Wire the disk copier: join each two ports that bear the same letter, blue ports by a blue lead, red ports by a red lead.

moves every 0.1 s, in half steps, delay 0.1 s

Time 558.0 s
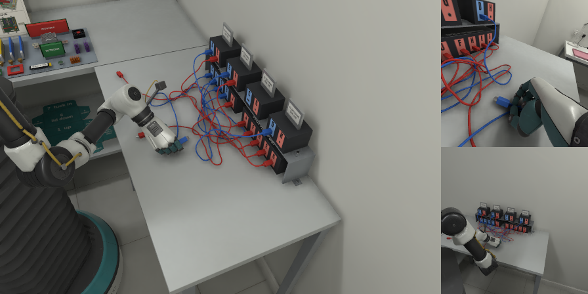C549 R479709430535591522559497419000t518537605i520552607m506544566r490541559l478541553e410662370

Rt500496502i498507501m500500506l500500504
Rt499496502i498502500m500500505r500500502
Ri499499500m500500504
Rt499496503
hold
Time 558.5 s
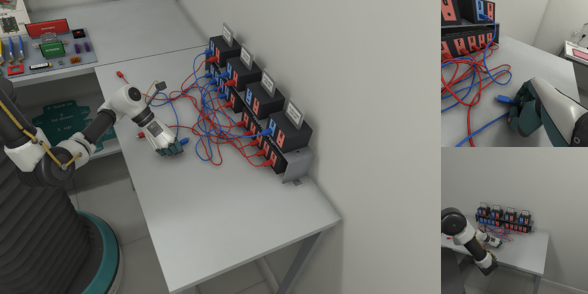C549 R479709430535591522559497419003t518535605i518562608m506543575r490540566l478539559e409662369

Rt499496503
Rt499495503
Rm499500500
Rm500500499
Rt499495502
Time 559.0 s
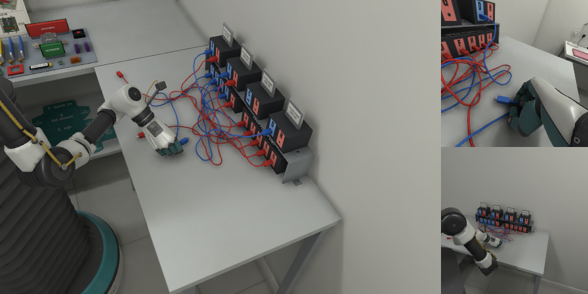C549 R479709430535591522559497419003t518535606i518561608m506543576r490540566l478539559e410662369

Rm500500499
Rt499494503
hold
R500498503500498500500
R504498501
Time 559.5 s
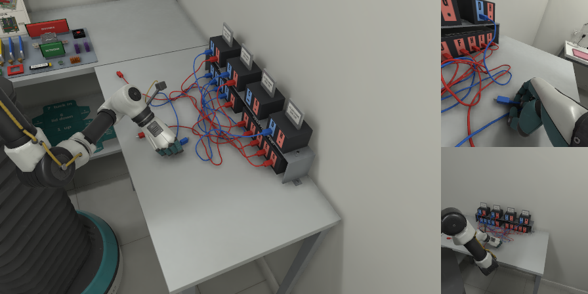C549 R479709430535591522559497419003t518534606i518561608m506543575r490540566l478539559e410662369

R507498501500496500500
R507498501t500498502i501496500
R507500504t501503500i501495500
R507502507t502505500i501495500
Ri500495499
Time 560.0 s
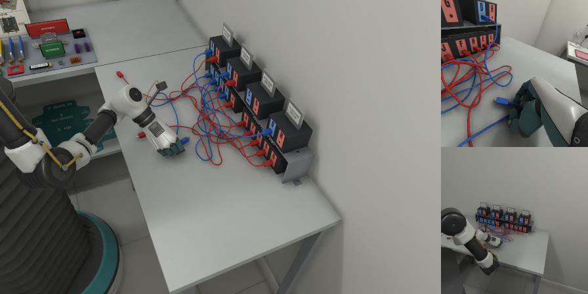C549 R480709430534591523561497421004t516532607i519558608m506543574r490540566l478539559e411661368

Rt501504500i500495500
Ri500495500
Rt501498500i501495499
Ri501495498
Rt501503498i501496497
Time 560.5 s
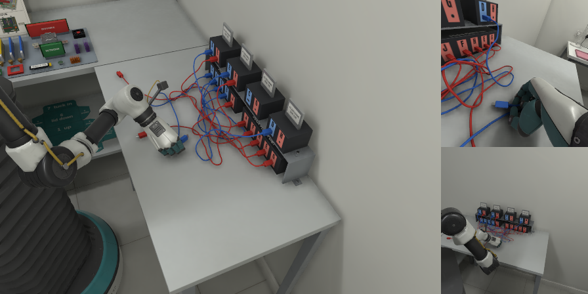C549 R481709430534591523561497421000t517535607i519552609m506543574r490540566l478539559e411661369

Rt501508497i501494496m500500497r500500497l501500498
Rt502512495i502491494
Rm500500497r500500497l501501497
Rt501511495m500500497r500500497
Rm500500497l501500498
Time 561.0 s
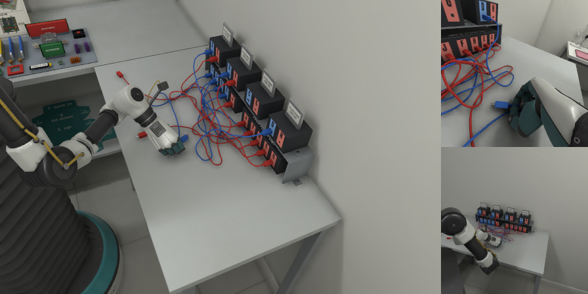C549 R481709430534591523561497421000t518536605i519550607m506543571r490540563l479540557e411661369

Rt501510496i502492495
Rt500504498i500499498m500500501r500500501l501500501
Rt500497500i499509500m500499503r500500502l500500503
Rt500494502i498514501m500499504l499500503
Rt500493502i498514501r500500502l500499502
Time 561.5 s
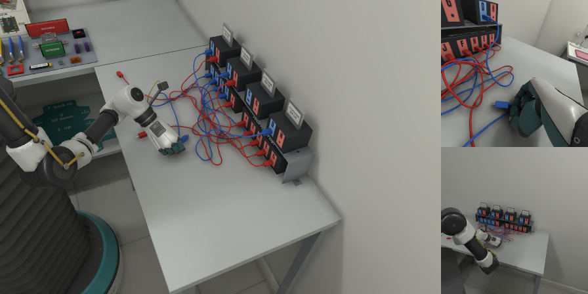C549 R481709430534591523561497421000t517536605i519552607m506543570r490540562l479540556e411661369

Rt500493502i499507501m500500503r500500502l500500502
Rt500494501m500501502r500500502
Ri500499500r500500502l500500501
R500496503499498501500t500496502
R500488503503496506500
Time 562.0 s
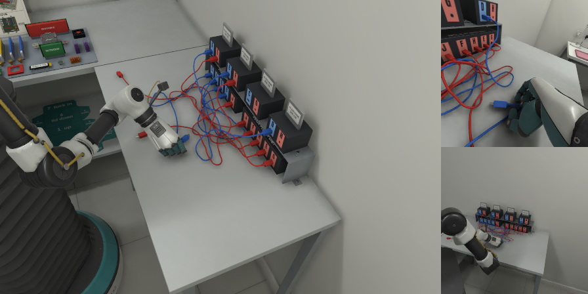C549 R481709430534591523561497421009t518530605i518565608m506543574r490540565l479539559e411661369

R500480503506496508500
R500476500506496511500t500500501
R499480499504496510500t500502499
Rt500503499
hold
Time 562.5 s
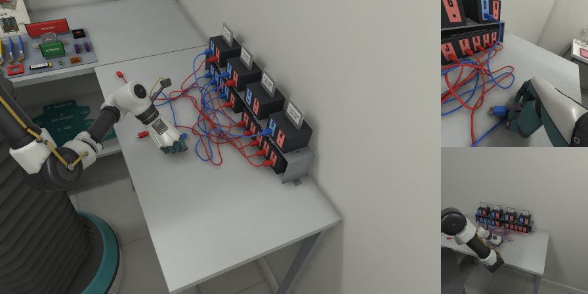C549 R481706430527592527563504423011t518528607i518564608m506543574r490540566l479539560e416658365

hold
hold
hold
R499498504
hold
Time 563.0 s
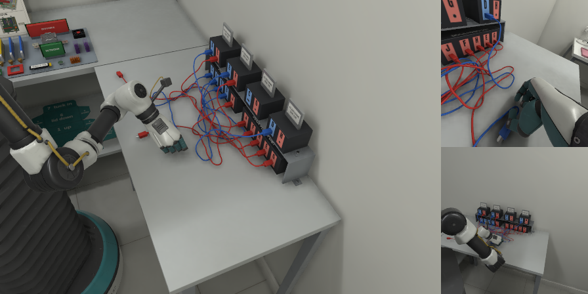C549 R481705430526592528564505423009t518530607i518564608m506543574r490540566l479539560e417657364

R499498504
hold
hold
R499496501499490499500
R497492503497478500500t500502499i500497499
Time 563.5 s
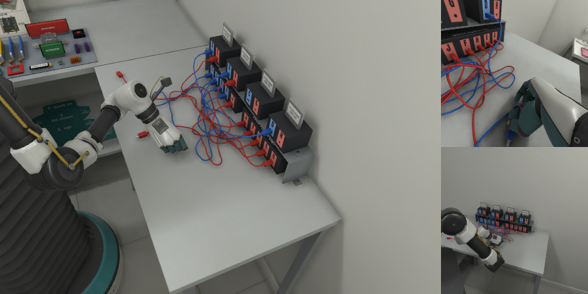C549 R481706431526592528564505423009t518530607i518564608m506543574r490540566l479539560e417658365

R496488501497464500500t500500499i500499500
R494486500497454500500t499500500
R494488497496446499500t500499500i500501500
R494490500496440499500
R496494501496438499500
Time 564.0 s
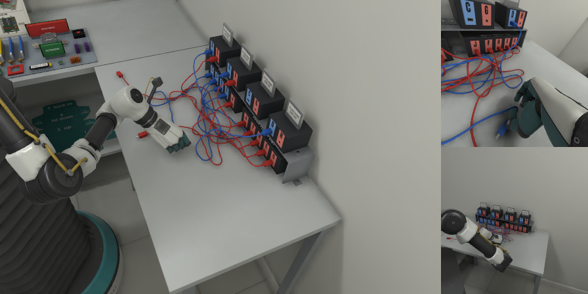C549 R480703431516593532587502451008t517530606i518563608m506543574r490540566l479539560e421651354

R494496503497438497500
R494498503497436497500
R494498503496436496500
R494498503496436496500
R496498504499438496500
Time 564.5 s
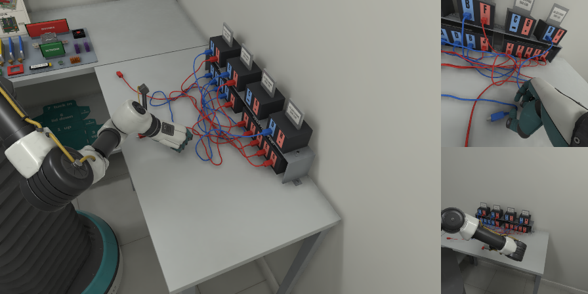C549 R478703431500594533600499504008t518530606i518563608m506543574r490540566l479539560e434632341

R496498504499442496500
R494500506500450497500
R493500504499462499500
R496498501499472499500
hold
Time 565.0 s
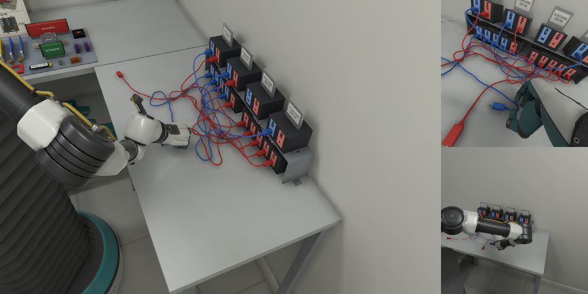C549 R477704431489595529589497545008t518530606i518563608m506543574r490540566l479539560e447613342

R499498501500494500500
hold
hold
hold
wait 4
R493508510507502504500
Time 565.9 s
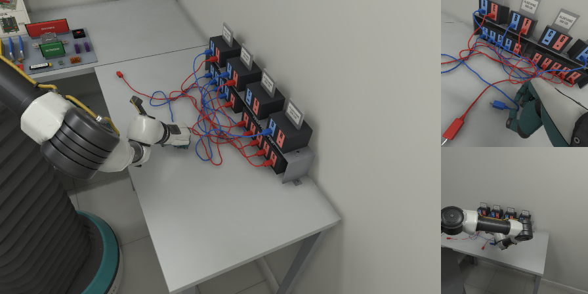C549 R477704431488595529587497549008t518530606i518563608m506543574r490540566l479539560e449609343

R486520517513502507500
R485528516511502506500
R490526510t500504500i500495500
R496518507
R499508507t500504500i501495500
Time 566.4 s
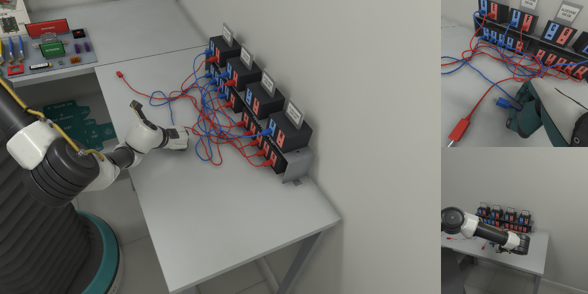C549 R475709433485593535588497548007t518531606i518563608m506543574r490540566l479539560e438626339

Ri500501501
Rt500502500
R494500503t500502500
Rt500499500i500499501
R497500503t500503498i500495499m500500497r500501498l500500498
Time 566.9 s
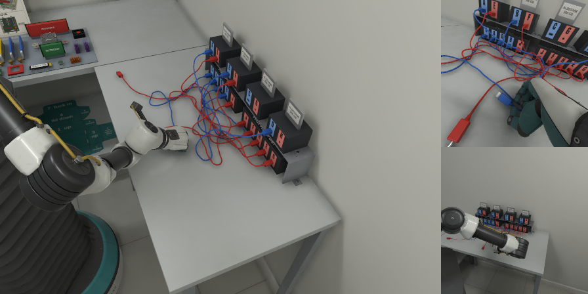C549 R475710434485593535588496548001t518535606i518560606m506543574r490540566l479539560e436628339

Rt501507496i502491497r500500497l501500497
Rt501508496i502491497m500500497
Ri501492497m500500497r500500497l501501497
Rt500505498m500500497r500500497
Ri501494498m500500497r500500497l500500498
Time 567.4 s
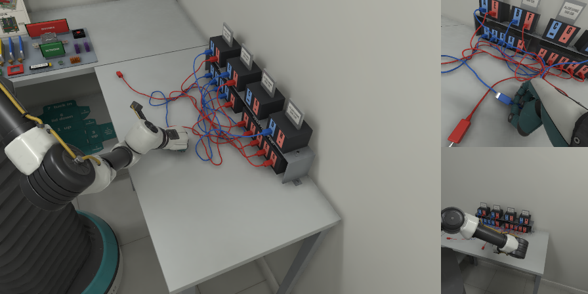C549 R475710434485593535588496548000t518540603i520555605m506543570r490540563l479539556e436628339

Rt501506498i501494498m500500497r500500497l500500498
Ri501493497m500500497l500500498
Rt501507497i501492497m500500497r500501497l500501498
Rm500500497l500501498
Rm500501498
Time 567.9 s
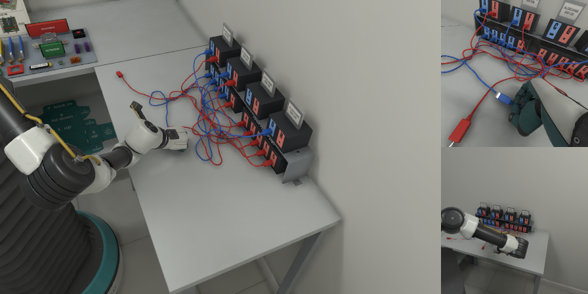C549 R474710434485593535588496548000t518540604i519554606m507543566r491540559l479540553e436628339

Rt501506497i501493497
Rt500501499i500498499m500500504r500499502l500500502
Rt500496501i499504501m500499507r499499506l500499503
Rt500493502i499507502m500499505r499499505l500498506
Rt500493502i499508502r500500503
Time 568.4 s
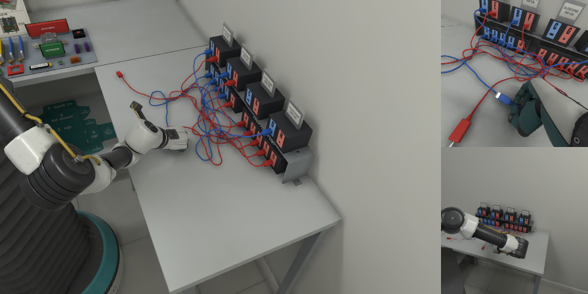C549 R474710434485593535588496548000t518538605i519555606m507543569r490540561l478540554e436628339

Ri499508502m500500502r500500502l500499504
Rr500500502
Ri499506503m500500502r500500502
Rt499498501m500500502r500500502l501500501
R501496501i498505503m500500502
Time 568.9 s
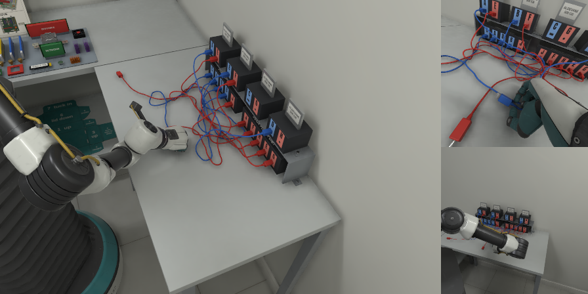C549 R474710434485593535588496548003t518533606i519560606m507543571r490540565l478539559e436628339

Ri498506503m500500502r500501501
Ri499505503m500501502
Rt500501500i499504503
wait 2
R500496503
R499494501i499503503
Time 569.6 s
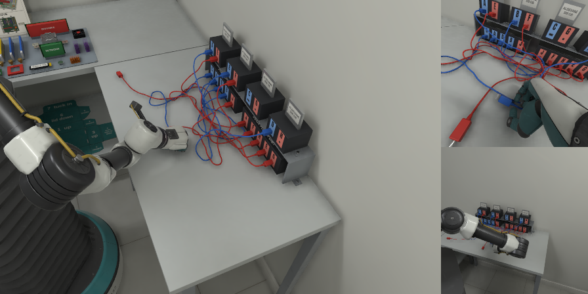C549 R474709434485593535588496548005t517532607i518562608m507544574r490540566l479539560e436627339

R496494501
R493494499
Ri499501501
hold
Ri500498499
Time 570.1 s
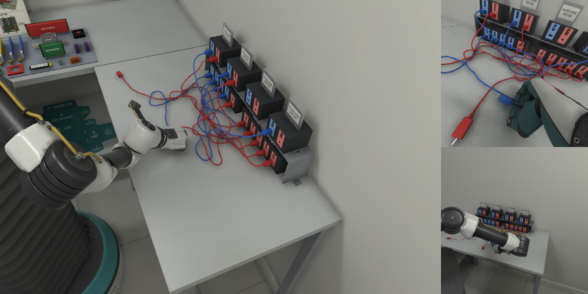C549 R474708433485593534588496548007t517533607i517565611m507544574r490540566l479539560e438625339

Ri500498498
Ri500497498
hold
Ri500498499
hold
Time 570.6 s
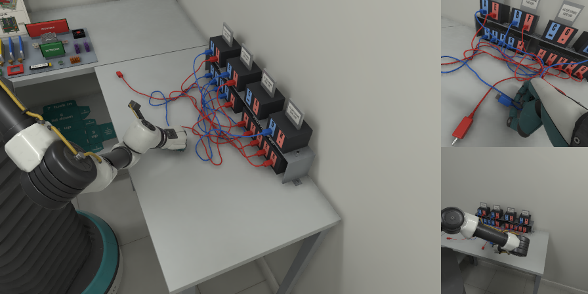C549 R473709433485593534588496548005t517532607i518562609m507544574r490540566l479539560e437625339

hold
hold
hold
R499498501
R499496501
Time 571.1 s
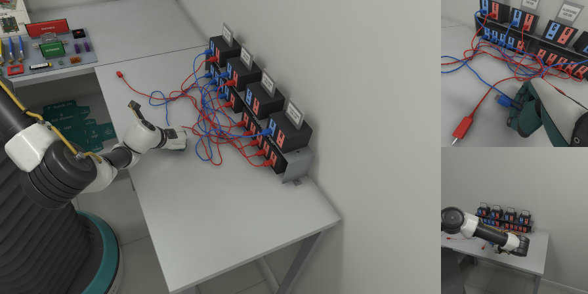C549 R473709433485593534588497548005t517533607i518561608m507544574r490540566l479539560e437625339

R500488500499500499500
R500480500496500499500
R500476497494500497500
R499478499
hold
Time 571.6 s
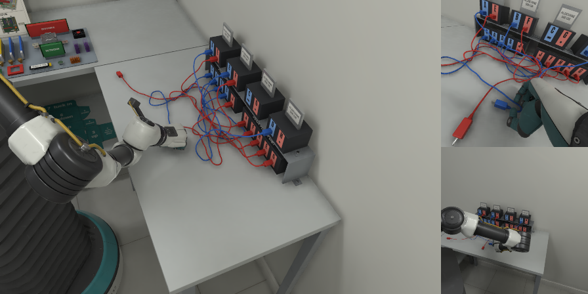C549 R474706433486593533588497548005t517533607i518561608m507544574r490540566l479539560e442620339

R497494503
hold
hold
Ri500498500
R494500506501502501500t500501499i500498499
R487504510503506503500t501504498i501495498m500500498r500500498l500501498
